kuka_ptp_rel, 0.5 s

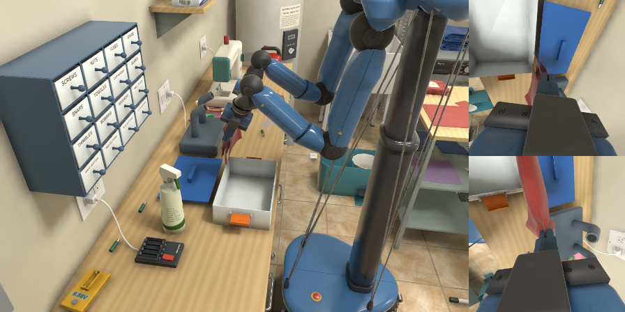R joints -28 8 120 -4 -104 -65, 487 -21 222, 39 12 -91, 92 -1 39, 3. L joints -4 2 127 6 -106 95, 487 166 222, 38 -13 -91, 92 -1 39, 2. Torso joints 830. Base. Camera 262 1259 884, 15 -82 -55, -98 -18 0

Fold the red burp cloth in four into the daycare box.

R: PTP_REL {A1 -17.29, A2 4.16, A3 -7.61, A4 -7.39, A5 1.59, A6 13.42}
R: GRIP(0.0)
L: PTP_REL {A1 21.61, A2 -5.39, A3 3.98, A4 8.53, A5 -1.03, A6 -16.63}
L: GRIP(1.0)
